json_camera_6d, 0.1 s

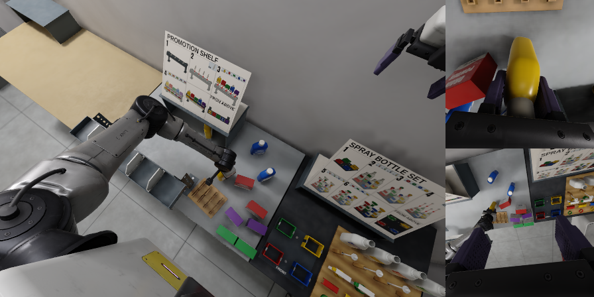R 366 -142 355, 0 36 93, 83 53 -20, 94. L 10 108 880, -1 36 93, -58 -76 29, 39. Base. Head 34 69. Camera 1799, 0 -36 -93
{"right": {"position": [0.366, -0.142, 0.355], "rotation": [0.565, -0.769, 0.299, 0.825, 0.527, -0.204], "gripper": 0.094}, "left": {"position": [0.010, 0.108, 0.880], "rotation": [-0.812, 0.543, -0.214, -0.584, -0.758, 0.290], "gripper": 0.039}, "base": [0.000, 0.000, 0.000], "head": [0.601, 1.200]}

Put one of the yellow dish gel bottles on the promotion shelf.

{"right": {"position": [0.366, -0.142, 0.355], "rotation": [0.565, -0.769, 0.299, 0.825, 0.527, -0.204], "gripper": 0.094}, "left": {"position": [-0.004, 0.085, 0.834], "rotation": [-0.790, 0.570, -0.225, -0.613, -0.738, 0.283], "gripper": 0.030}, "base": [0.000, 0.000, 0.000], "head": [0.600, 1.200]}
